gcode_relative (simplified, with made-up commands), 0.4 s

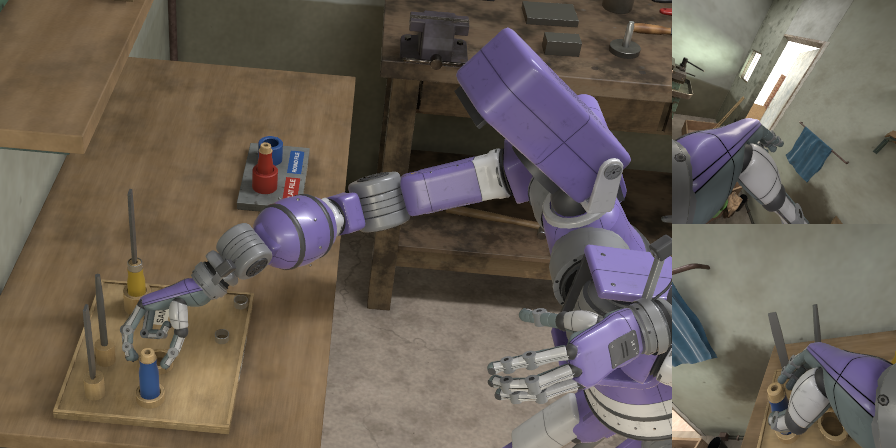R 721 72 99, 19 68 -71, 97 -26 1, 40, tips 15 20 124, 24 75 125, 6 75 125, -10 40 65. L 249 380 456, 84 -38 -38, -44 -89 -7, 96, tips 15 12 123, 21 -106 124, 4 -106 125, -13 -107 122. Base. Camera 523 1239 1291, -5 -79 -61, -100 2 6

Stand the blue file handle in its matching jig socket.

T1 G91 G1 X2.1 Y5.1 Z-8.9 A0.0 B0.0 C0.0 S26.7
T1 M100 (thumb) -0.6 0.6 0.8
T1 M100 (index) 0.8 -6.2 0.0
T1 M100 (middle) 0.0 -6.7 0.8
T1 M100 (ring) 0.0 0.0 3.0
